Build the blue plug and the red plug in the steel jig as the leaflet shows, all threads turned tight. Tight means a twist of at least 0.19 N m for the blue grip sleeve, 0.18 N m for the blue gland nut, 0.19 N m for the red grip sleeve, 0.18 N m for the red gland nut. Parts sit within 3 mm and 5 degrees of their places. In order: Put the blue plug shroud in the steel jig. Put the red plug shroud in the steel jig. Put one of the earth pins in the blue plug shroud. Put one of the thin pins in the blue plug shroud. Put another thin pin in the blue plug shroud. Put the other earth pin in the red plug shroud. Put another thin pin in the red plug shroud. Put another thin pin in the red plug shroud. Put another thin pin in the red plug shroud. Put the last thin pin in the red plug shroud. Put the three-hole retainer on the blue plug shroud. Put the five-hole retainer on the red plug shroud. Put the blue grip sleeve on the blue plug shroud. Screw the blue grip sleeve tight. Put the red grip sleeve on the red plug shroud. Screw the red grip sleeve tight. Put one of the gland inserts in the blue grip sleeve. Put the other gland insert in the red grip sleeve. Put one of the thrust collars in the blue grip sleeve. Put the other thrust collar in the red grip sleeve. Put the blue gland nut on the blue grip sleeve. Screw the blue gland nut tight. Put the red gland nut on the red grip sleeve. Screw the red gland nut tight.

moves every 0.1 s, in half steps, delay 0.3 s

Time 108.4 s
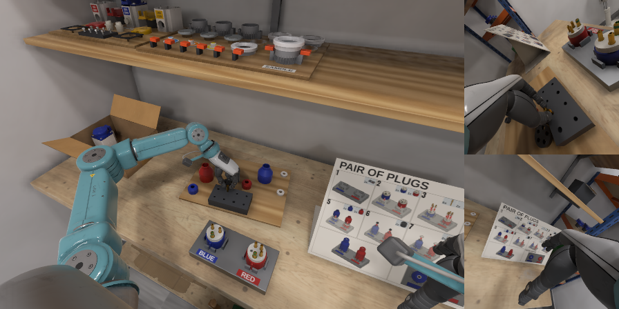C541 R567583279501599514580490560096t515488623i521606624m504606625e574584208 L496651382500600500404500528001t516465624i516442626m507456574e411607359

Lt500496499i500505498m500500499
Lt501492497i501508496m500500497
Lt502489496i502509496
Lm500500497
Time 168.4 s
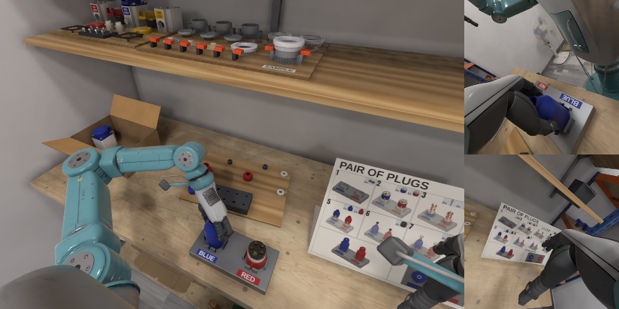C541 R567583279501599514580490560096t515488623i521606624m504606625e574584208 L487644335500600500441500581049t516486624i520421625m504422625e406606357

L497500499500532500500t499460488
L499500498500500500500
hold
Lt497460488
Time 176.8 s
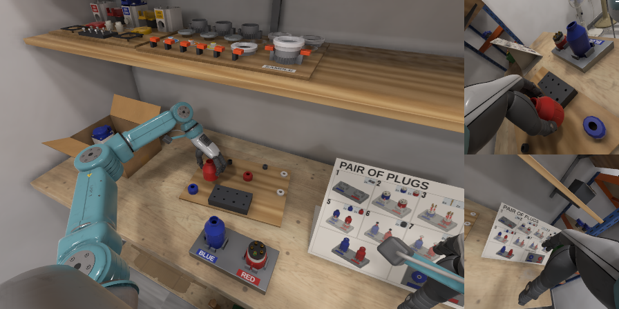C541 R567583279501599514580490560096t515488623i521606624m504606625e574584208 L482640389500600501410500543051t515487624i522421625m504421625e409605359

L548484404499492498500
L548484404497492499500
L551484405497494499500
L551484405497494499500
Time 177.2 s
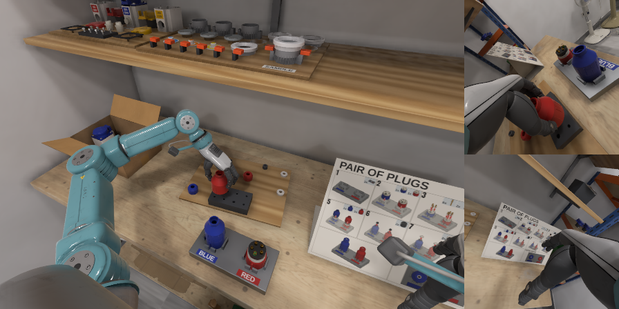C541 R567583279501599514580490560096t515488623i521606624m504606625e574584208 L492636369500600501408500538051t515487624i522421625m504421625e407605358

L550486403500492500500
L548486404500492500500
L548486404499494498500
L549488406497494499500
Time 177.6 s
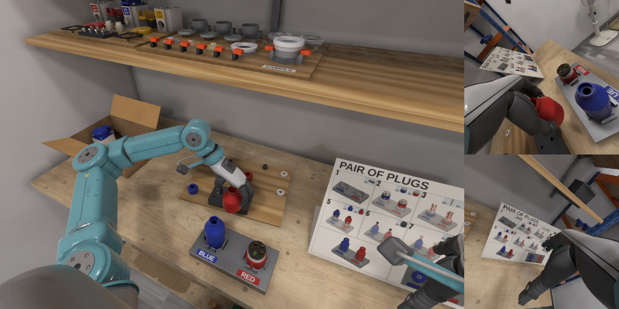C541 R567583279501599514580490560096t515488623i521606624m504606625e574584208 L503633349500600500406500534051t515487624i522421625m504421625e412604360

L547492411497494499500
L539498422500494500500
L528506444t502479497i498513499
L517516467
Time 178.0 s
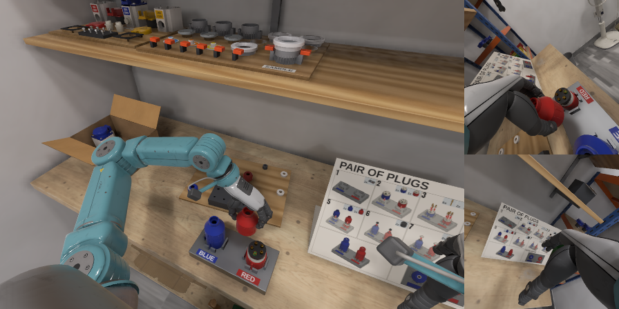C541 R567583279501599514580490560096t515488623i521606624m504606625e574584208 L512630329500600500404500529051t515487624i522421625m504421625e425601363

L508516485
hold
Le483462493
Le483464493
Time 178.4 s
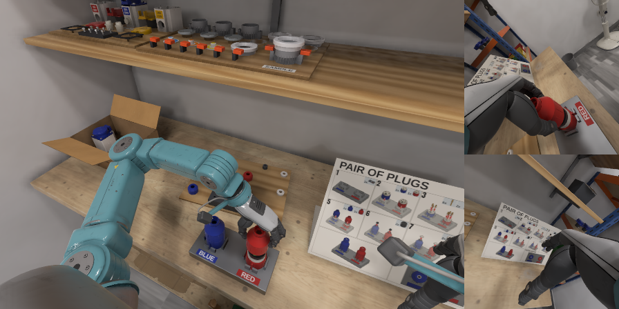C541 R567583279501599514580490560096t515488623i521606624m504606625e574584208 L517633320500600500404500528051t516487624i520421626m504421625e433600364

Le483462493
Le483462493
Le484462495
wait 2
L500502500
L500504500
L500506500t500479497i500513498
L500506500
L500508500
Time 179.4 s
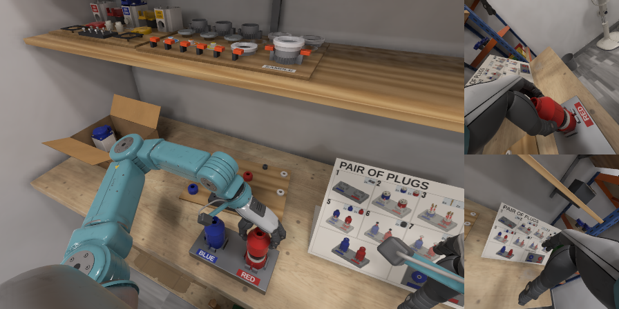C541 R567583279501599514580490560096t515488623i521606624m504606625e574584207 L517633320500600500404500528051t516487624i520421626m504421625e433601364

L500506500
L500506500
L500510500
L500512500
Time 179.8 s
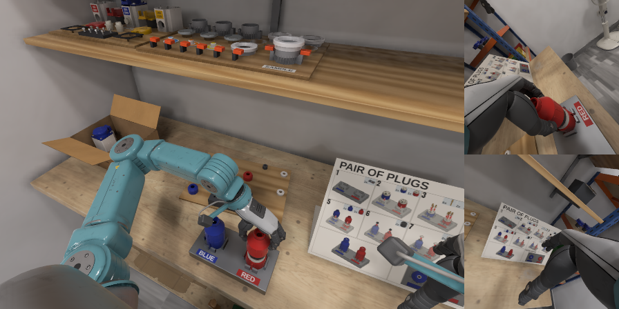C541 R567583279501599514580490560096t515488623i521606624m504606625e574584207 L517635320500600500404500528051t515487624i521421626m504421625e433601364

L500512500
L500510500
L500512500
L500512500
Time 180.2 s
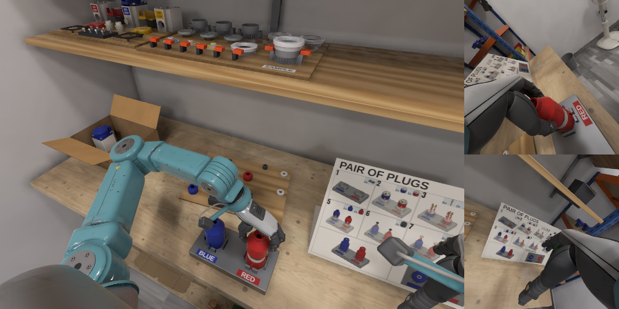C541 R567583279501599514580490560096t515488623i521606624m504606625e574584207 L517637320500600500404500528051t515487624i521421626m504421625e433602364

L500512500
L500510500
L500510500
L500510500
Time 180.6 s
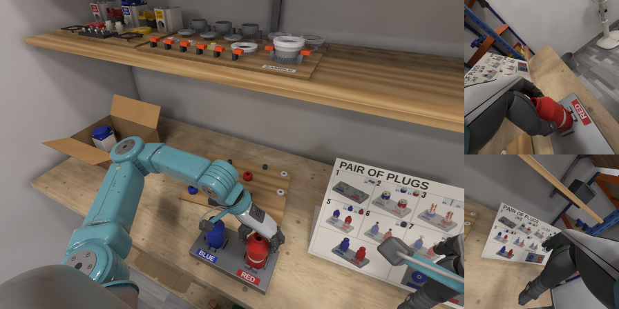C541 R567583279501599514580490560096t515488623i521606624m504606625e574584208 L517639320500600500404500528051t515487624i521421626m504421625e432603364

L499508498
hold
L500504500
hold
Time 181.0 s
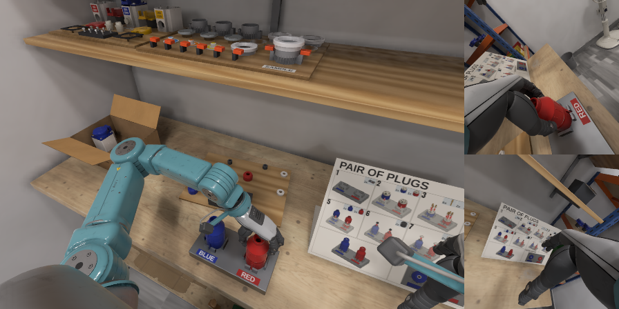C541 R567583279501599514580490560096t515488623i521606624m504606625e574584207 L517641320500600500404500528051t515487624i521421626m504421625e432604364

hold
L500504500498540501500
L498506501498580501500t501482498i500510499m501506499
L498506501500600500500t501483498i500509499
L498504501500604500500t500484498m501505499
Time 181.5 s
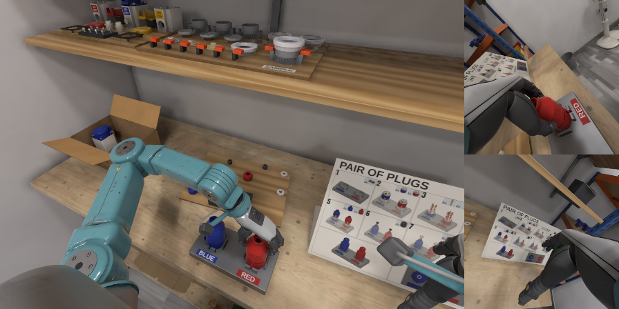C541 R567583279501599515580490560096t515488623i521606624m504606625e574584207 L516641320500600500407500537051t515487624i521421625m504421625e432604364

L498504501500604500500t500485498i499509499e572512500
L498504501500602500500t500486498i499508499
L498504501500602500500e587504490
L498504501501604502500t500489499i500506499m501504499
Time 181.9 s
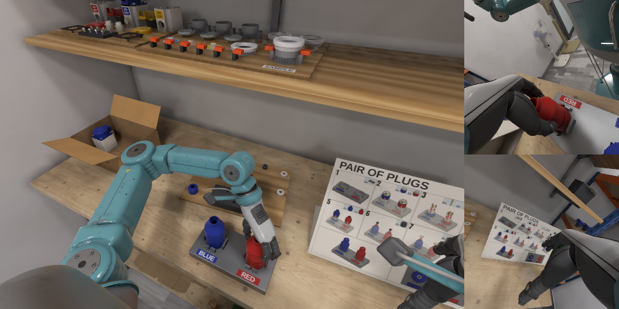C541 R567583279501599514580490560096t515488623i521606624m504606625e574584208 L516641321500600500455500589051t515487624i521421626m504421625e442607365

L498504501501604502500t500496500i500502500m500501500
L501504502501596502500t500501500i500499500m500499500e584500476
L501504502501562502500t500501500i500498500m500498500
L500502500500518500500t500501500i500498500m500498500
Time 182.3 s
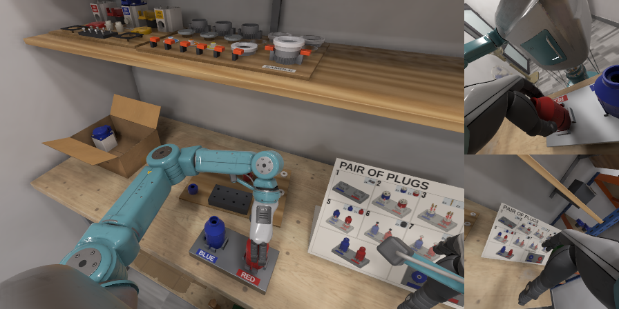C541 R567583279501599514580490560096t515488623i521606624m504606625e574584207 L516641321500600500526500597052t515488624i520421625m504421625e460608361

L497500499500464500500t500502500i500498500m500497500
L499500498500422500500t500505500i500495500m500495500
L499500498500402500500t500504500e415496522
L501500497500398500500t500502500
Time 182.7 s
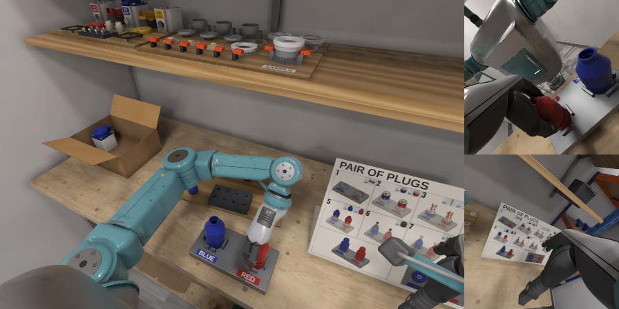C541 R567583279501599514580490560096t515488623i521606624m504606625e574584207 L516642321500600500541500591057t515490624i520418625m504418625e464608360

L501500497500398500500
L502500499499398498500t500499500i501500500
L502500499499398498500e420484502
L502498499499398498500
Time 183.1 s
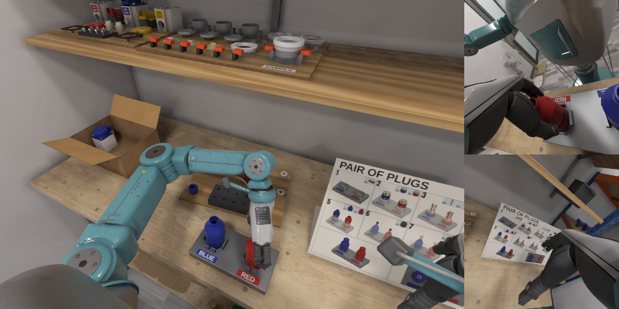C541 R567583279501599515580490560096t515488623i521606624m504606625e574584207 L516642320499600501470499596064t515493624i520414625m504414625e446608364

L502498499497398499500
L502500499498398501500
L502500499498398501500
L503500501500398500500t500497500i500503500m500503500
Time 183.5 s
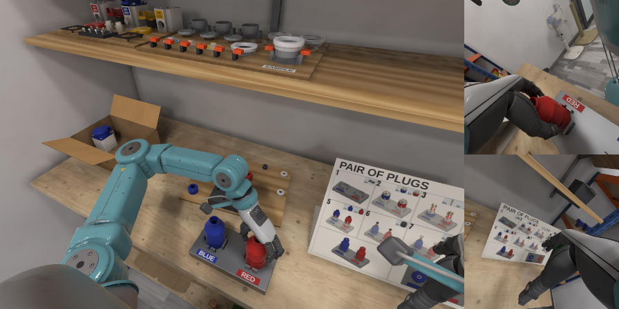C541 R567583279501599515580490560096t515488623i521606624m504606625e574584207 L516642320500600501414500551063t515493624i521414625m504414625e433605364

L503500501499398498500t500495500i500505500m500505500e558480500
L505498502501404497500t500495500i500505500m500505500
L504498503501438497500t500495500i500505500m500505500
L503498501500482500500t500501500i500505500m500505500
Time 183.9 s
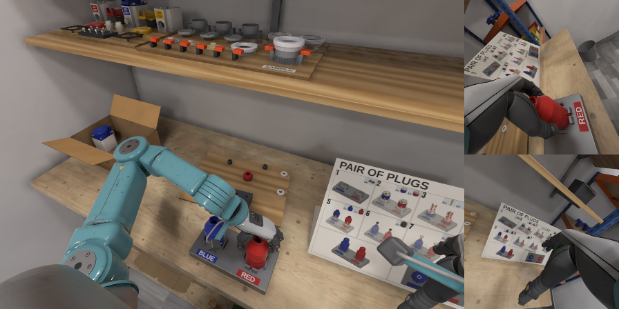C541 R567583279501599514580490560096t515488623i521606624m504606625e574584208 L517642320499600500402499480058t515490624i521417625m504417625e438602364

L497502499498536501500i500505500m500505500
L497502499499578503500t501496500i500501500m500500499
L497502499500598500500t500490500i500503500m500500499e430518499
L497502499500602500500t500486499i499506499m500502499
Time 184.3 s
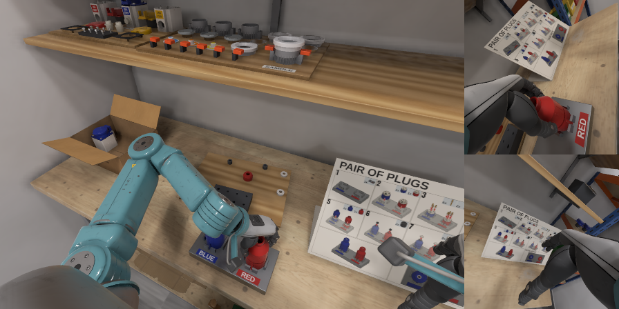C541 R567583279501599514580490560096t515488623i521606624m504606625e574584208 L517642320500600500407500464054t515490624i521421625m504422626e442601364

L497500499497602499500i499508499m500504500
L498500501497602499500i500509499m500505500
L498500501499604498500
L498500501502604499500e555508502
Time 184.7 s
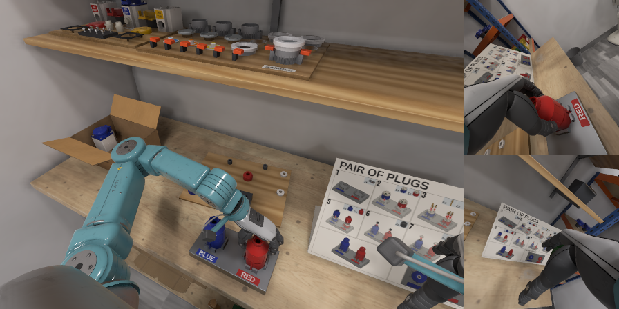C541 R567583279501599514580490560096t515488623i521606624m504606625e574584208 L516642320499600500406499534052t515487625i521420625m504420625e432604364

L498500501500604500500t499489499
L498500501500604500500
L498500501500604500500e585504491
L498500501500602500500t500491499i500507499m500504499
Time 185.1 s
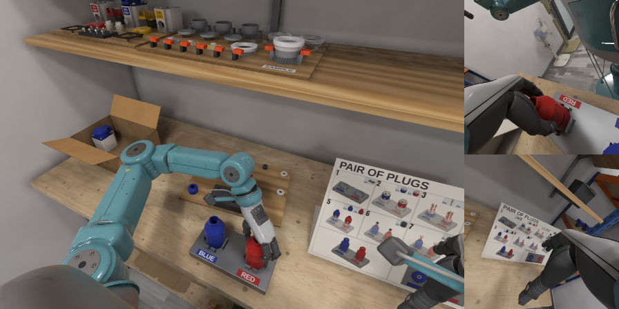C541 R567583279501599515580490560096t515488623i521606624m504606625e574584208 L516642321500600500454500589051t515487625i521420625m504421626e442607365

L498500501502602499500t500497500i500502500m500501500
L501500502502596499500t501500500i500499500m500499500
L501500502500560500500t501501500i500498500m500498500e550494484
L500500500500514500500t500501500i500498500m500498500
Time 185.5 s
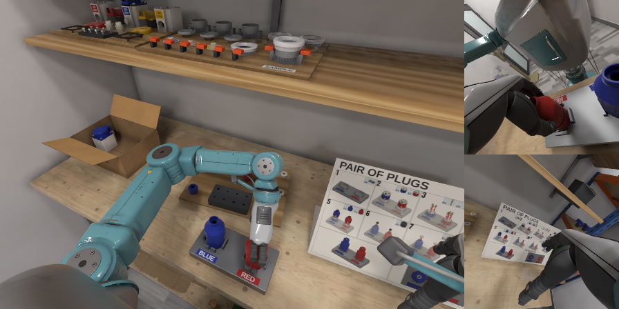C541 R567583279501599514580490560096t515488623i521606624m504606625e574584207 L516642321500600500526500596052t514488624i521420625m504421625e460608361

L498500501502462499500t499502500i500498500m500497500
L497500499502422499500t500505500i500496500m500495500
L499500498500402500500t500504500
L501500497498398501500t500502500e411494518
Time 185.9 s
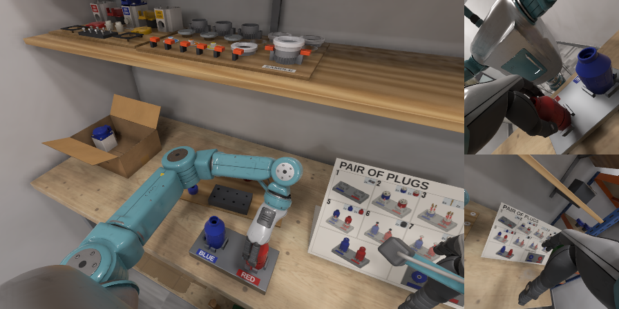C541 R567583279501599514580490560096t515488623i521606624m504606625e574584208 L516642321500600500541500591057t515490625i521418625m504418626e464607360

L502500499500398500500
L502500499500398500500
L502500499499398498500
L502500499499398498500
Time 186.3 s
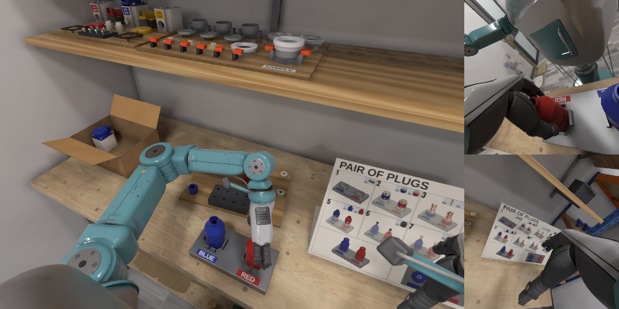C541 R567583279501599514580490560096t515488623i521606624m504606625e574584208 L516642321499600501470499596063t515493625i522415625m504414626e446607364

L502500499499398498500
L502500499498398501500t501499500e474478497
L502500499498398501500
L502498499499398498500t500498500i500503500m501503500
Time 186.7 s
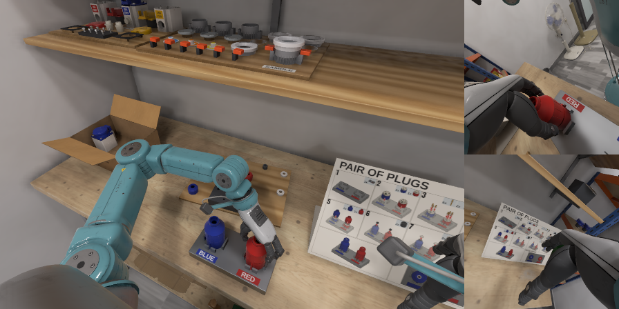C541 R567583279501599514580490560096t515488623i521606624m504606625e574584208 L516642320500600501414500551064t515493625i522414625m504414626e433605364

L503500501499396498500t500496500i500505500m501505500
L505498502499402498500t500496500m500505500
L504498503502438499500t500496500i500505500m500505500
L503498501502476499500t500501500i500505500m500505500
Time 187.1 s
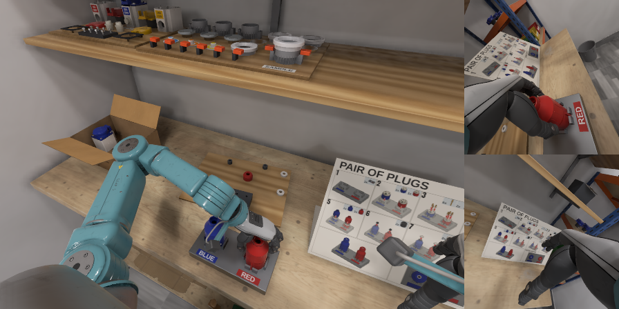C541 R567583279501599514580490560096t515488623i521606624m504606625e574584207 L517642320500600500402500480059t515491625i521417625m504417626e438601364

Li500505500m500506500
Lt500498500i500501500m500501500
Lt501492499i499502499m500500499
Lt501487499i499505499m500501499
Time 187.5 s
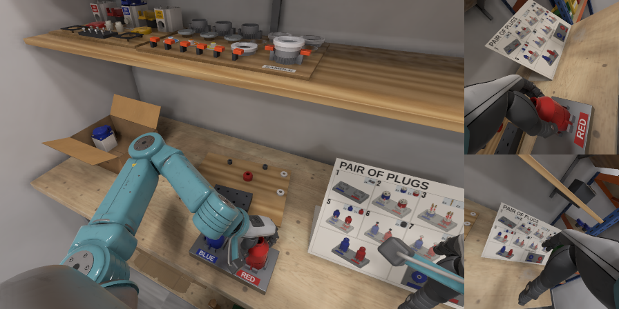C541 R567583279501599514580490560096t515488623i521606624m504606625e574584207 L517642321501600500411501454054t515491625i522422626m504422626e446599364

Lt501487499i500507499m500504499
L500500500t500487499i500509499m500506499
L500500500500522500500
L499502498498562501500
L497502499498590501500
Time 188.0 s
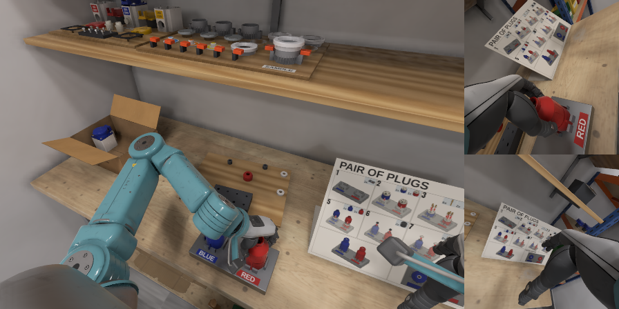C541 R567583279501599514580490560096t515488623i521606624m504606625e574584207 L517642320500600500411501454051t515488624i521422625m504421625e446599364

L496500500500600500500e436512498
L496502500500602500500
L496502500500604500500
L496500502498604501500
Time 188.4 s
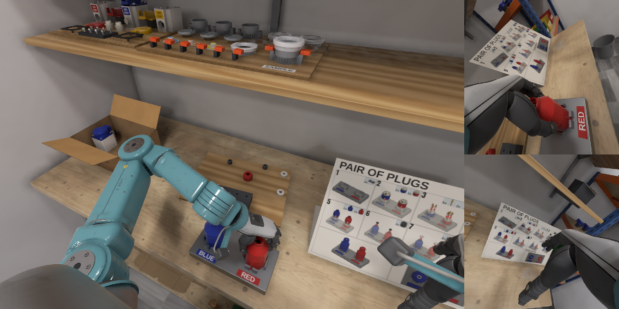C541 R567583279501599514580490560096t515488623i521606624m504606625e574584207 L517642320500600500400500498051t515488624i521422625m504422625e433602364

L496500502498602501500
L498502501500602500500
L498502501502604499500e573506499
L498500501500604500500
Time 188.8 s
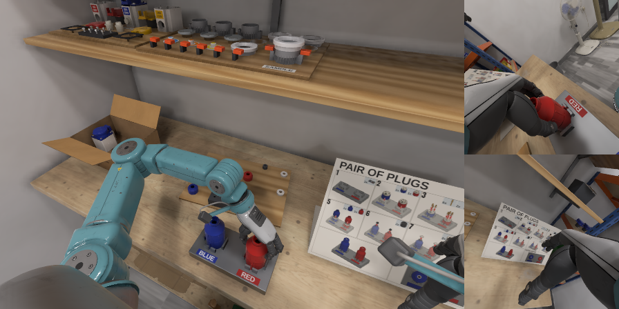C541 R567583279501599514580490560096t515488623i521606624m504606625e574584208 L516642320500600500425500566051t515488624i521422625m504422625e436605365

L499500503501604502500
L499500503502602499500t500494500i500504500m500503500
L499500503502602499500t500499500i500500501m500501500e591498477
L499500503500580500500t500501500i500499500m500499500
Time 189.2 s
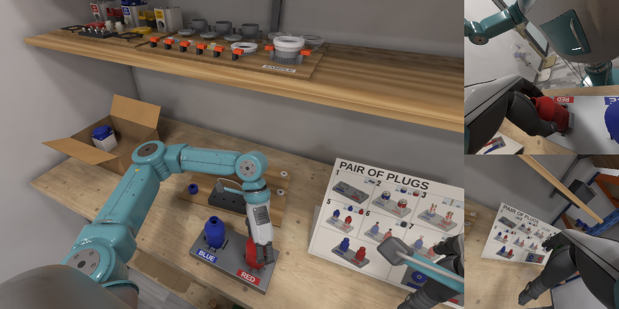C541 R567583279501599514580490560096t515488623i521606624m504606625e574584207 L516643321500600499490501599051t515488624i521422625m504422625e453607363

L500500500501540502500t500502500i500499500m500498500
L500502500502488499500t500502500i500498500m500498500
L500502500502440499500t500503500i500497500m500497500
L499500498500410500500t500504500i500494500m500494500e419496522
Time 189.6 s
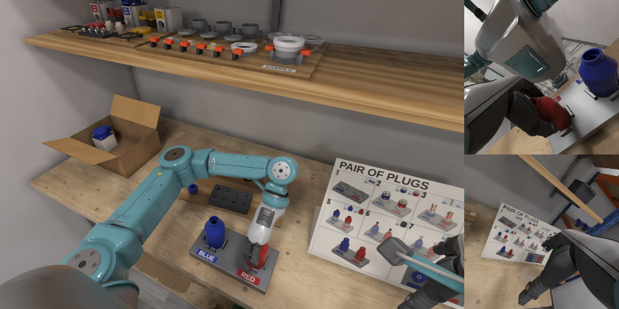C541 R567583279501599514580490560096t515488623i521606624m504606625e574584208 L516643321500600499550501587054t516490624i521420626m504421626e466607359

L499500498500398500500t500501500
L501498497500396500500
L502500499500398500500
L502500499499398498500e417486504
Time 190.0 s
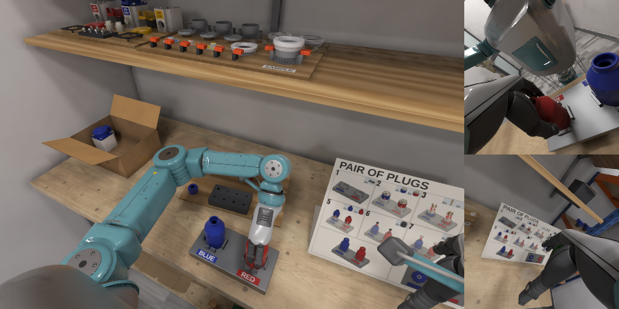C541 R567583279501599514580490560096t515488623i521606624m504606625e574584207 L516643321500600500508500600062t515493625i521416626m504416626e453607363

L502500499499398498500
L501498497499400498500
L502500499498402501500
L502500499498402501500
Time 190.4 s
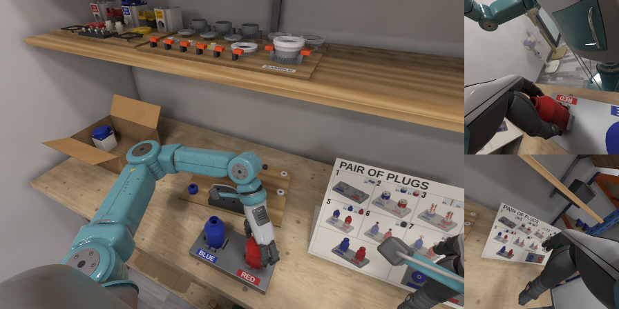C541 R567583279501599514580490560096t515488623i521606624m504606625e574584207 L516643321500600501438499578064t515493624i521414626m504414626e436605365

L503500501500398500500
L503500501499396498500t500495500i500504500m500505500e540476500
L504498500499396498500
L503498501501416497500t500495500i500504500m500505500
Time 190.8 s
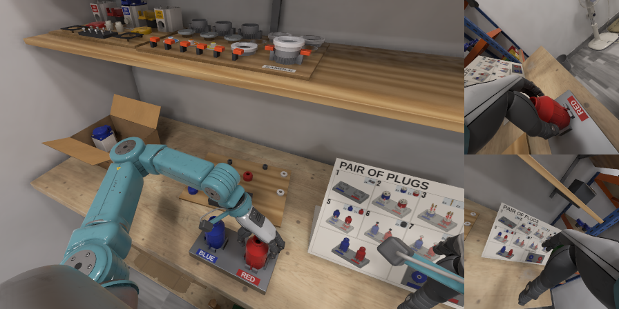C541 R567583279501599514580490560096t515488623i521606624m504606625e574584207 L516643320499600500402499519064t515493624i521414626m504414626e433602364

L503498501501456497500t500496500i500505500m500506500
L501500502500506500500t500501500m500506500
L500502500499554503500i500505500m500501500
L497502499499588503500t499496499i500501499m501501499
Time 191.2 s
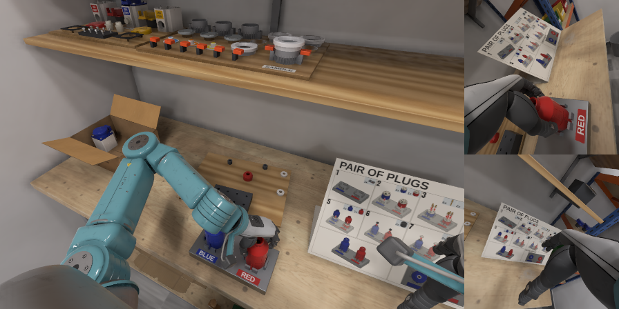C541 R567583279501599514580490560096t515488623i521606624m504606625e574584208 L517643320501600500410501456055t515489625i521418626m504419626e445598364

L497500499498600501500t499490499i500503499m501502499
L497500499499602498500t500486499i500506499m501504499
L497500499499600498500t500488499i499508499m500505499
L497500499499600498500t500488499i499509499m500507499e512506501
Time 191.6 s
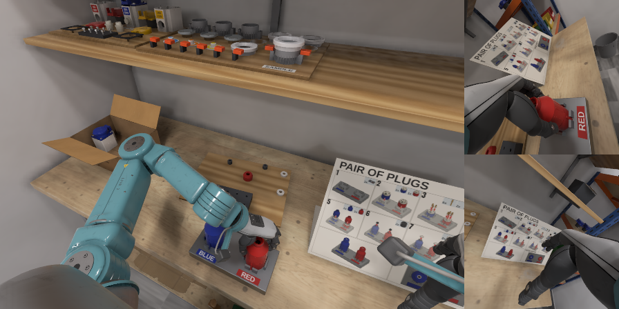C541 R567583279501599514580490560096t515488623i521606624m504606625e574584208 L517643320499600500400499497053t516489624i521420625m504421626e434602364

L498500501500602500500
L498500501500602500500
L498500501500604500500
L498500501500604500500
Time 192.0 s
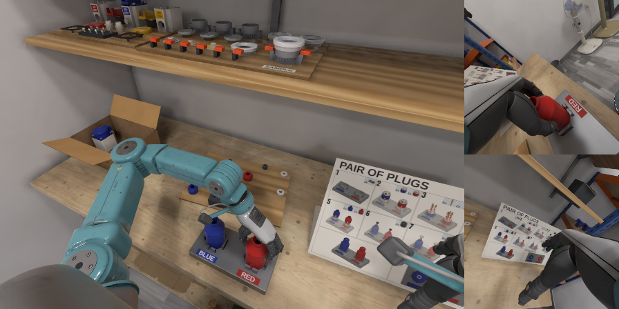C541 R567583279501599514580490560096t515488623i521606624m504606625e574584207 L516643320500600500423500563051t516487624i521421625m504421626e435604364

L498500501500602500500e587502490
L499500503500602500500t500493500i500505500m500504500
L499500503500602500500t500499500i500501500m500501500
L501500502500588500500t500501500i500499500m500499500
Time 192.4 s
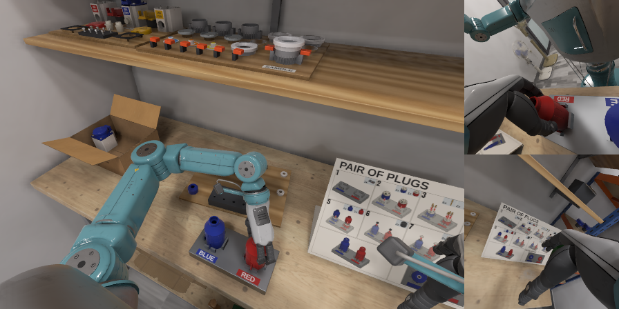C541 R567583279501599514580490560096t515488623i521606624m504606625e574584207 L516643321500600500486500599051t516487624i521421625m504421626e452606363

L500500500502548499500t500501500i500498500m500498500
L498500501502498499500t500501500i500498500m500498500e498492501
L498500501500448500500t500502500i500497500m500497500e456492515
L499500498500414500500t500504500i500496500m500495500
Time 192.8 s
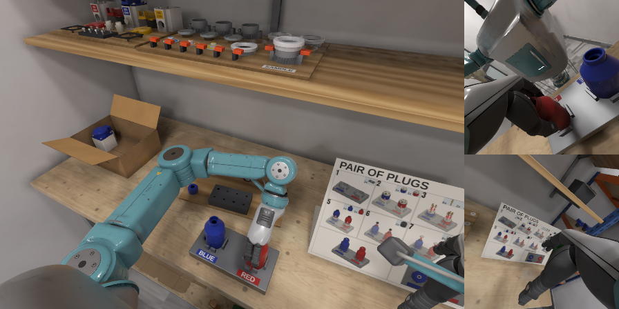C541 R567583279501599514580490560096t515488623i521606624m504606625e574584207 L516643321500600499550501587054t516489624i521420625m503420626e466607359

L499500498500400500500t500503500i500496500
L499500498500398500500m501497499
L502500499500398500500t499500500e409488510
L502500499500398500500
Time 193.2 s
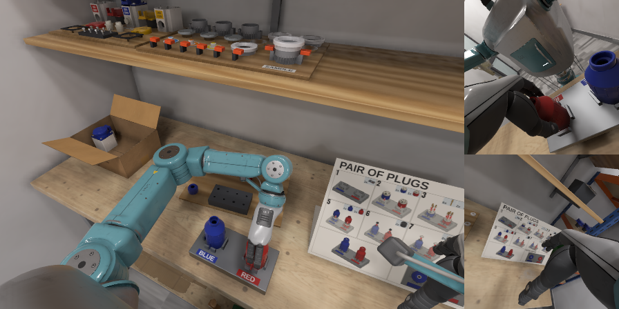C541 R567583279501599514580490560096t515488623i521606624m504606625e574584208 L516643321500600500511500599061t516492625i521416625m503416626e453606363

L502500499499398498500
L501500497499400498500
L502498499497400499500
L502500499498402501500
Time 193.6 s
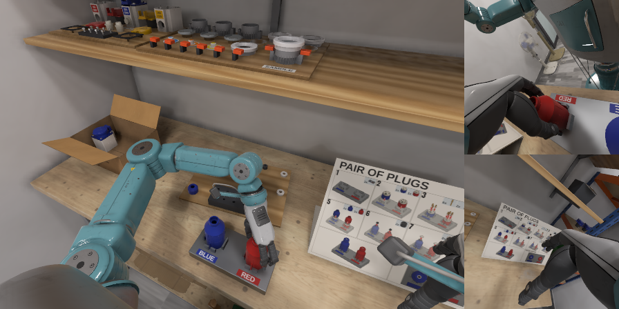C541 R567583279501599515580490560096t515488623i521606624m504606625e574584207 L516643321499600501441499581063t515493624i521414625m504414625e436604365

L503500501500402500500
L504500500500402500500t500497500i500504500m500503500e534476501
L504500500499400498500t500495500i500505500m500505500
L503498501501406497500i500505500
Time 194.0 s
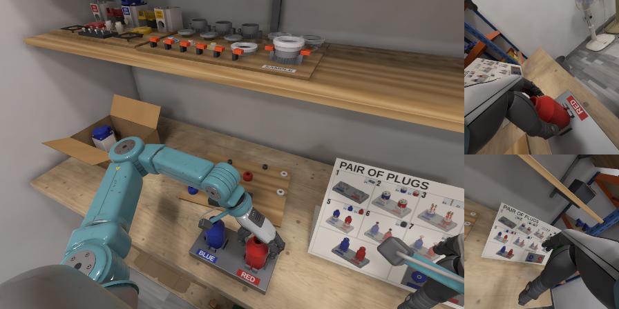C541 R567583279501599514580490560096t515488623i521606624m504606625e574584207 L516643320499600500403499522063t515492625i521414625m504414625e432602364

L503498501501442497500t500496500i500505500m500505500
L503498501500478500500t500501500i500501500m500505500
Li500499500m500505500
Lm500501500
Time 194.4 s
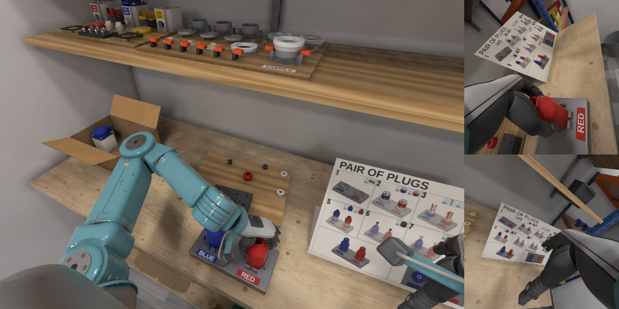C541 R567583279501599514580490560096t515488623i521606624m504606625e574584207 L517643320500600500410500457055t515489625i521419625m504418625e445598364

Lt501495500i500503500
L499502498500526500500t501490499i500507499m500501499
L497502499498566501500t501487499i500509499m500503499
L497502499498592501500i500507499m500504499
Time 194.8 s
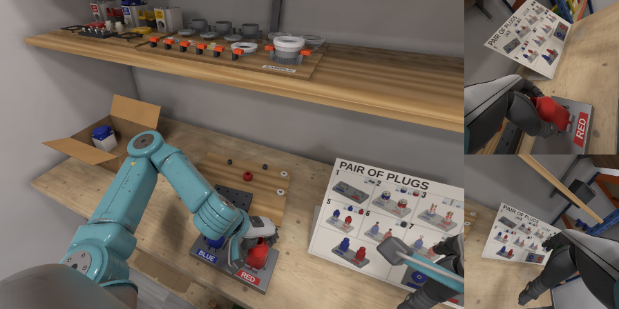C541 R567583279501599514580490560096t515488623i521606624m504606625e574584207 L517643321500600500411500453055t515490625i521419625m504421625e445598364

L497500499500598500500t500488499i500508500m500506500
L497500499499598498500
L498500501499598498500i499509499
L498502501500600500500
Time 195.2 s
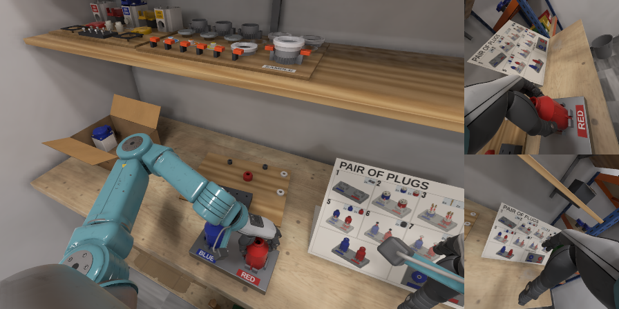C541 R566583279501599514580490560096t515488623i521606624m504606625e574584207 L517643320499600500400499500051t516488624i521421625m504421625e433602364

L498502501500602500500e542506504
L496500502500602500500
L496500502500602500500
L499502503500604500500t498488499i500508499m501505499
